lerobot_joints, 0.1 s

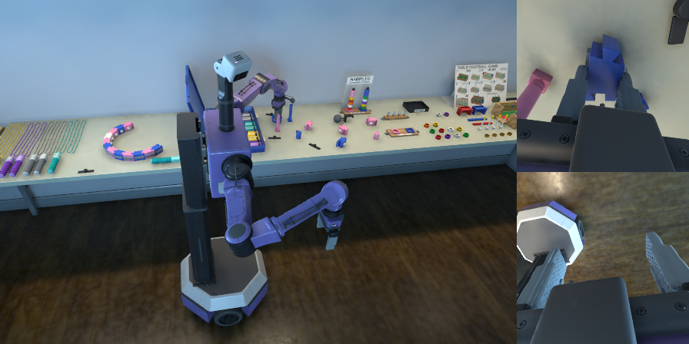R joints 103 102 96 117 43 139 142, 350 -481 250, 0 0 -100, 0 -100 0, 94. L joints 112 40 -31 50 38 -69 103, 450 691 53, 0 0 -100, 63 77 0, 35. Torso joints 688. Base. Camera -65 -1265 1234, 15 76 -63, 98 -18 3
{"right_j1.pos": 103.4, "right_j2.pos": 102.5, "right_j3.pos": 96.1, "right_j4.pos": 116.7, "right_j5.pos": 43.0, "right_j6.pos": 139.0, "right_j7.pos": 141.8, "right_grip.pos": 100, "left_j1.pos": 111.8, "left_j2.pos": 39.7, "left_j3.pos": -31.3, "left_j4.pos": 49.6, "left_j5.pos": 38.2, "left_j6.pos": -69.4, "left_j7.pos": 103.0, "left_grip.pos": 37, "t1.pos": 688.2, "forward.pos": 0.0, "left.pos": 0.0, "turn_left.pos": 0.0}

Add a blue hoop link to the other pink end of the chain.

{"right_j1.pos": 103.4, "right_j2.pos": 102.6, "right_j3.pos": 96.0, "right_j4.pos": 116.6, "right_j5.pos": 43.1, "right_j6.pos": 138.9, "right_j7.pos": 141.8, "right_grip.pos": 100, "left_j1.pos": 124.0, "left_j2.pos": 34.9, "left_j3.pos": -37.4, "left_j4.pos": 57.6, "left_j5.pos": 36.6, "left_j6.pos": -72.5, "left_j7.pos": 105.2, "left_grip.pos": 26, "t1.pos": 688.4, "forward.pos": 0.0, "left.pos": 0.0, "turn_left.pos": 0.0}
